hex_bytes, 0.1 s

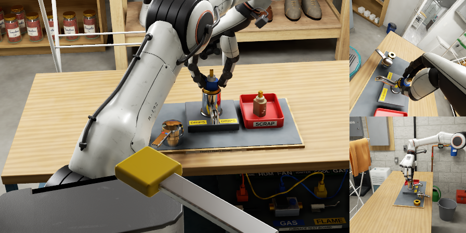R 73 724 1291, -1 100 0, -98 -1 18, 28, tips 23 41 176, 34 90 178, 9 90 178, -14 61 79, -31 60 72. Camera 858, -2 54 84, 100 3 0

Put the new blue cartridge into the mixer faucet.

800800800800800800C558017E98017F580D801800800800800800800800800800
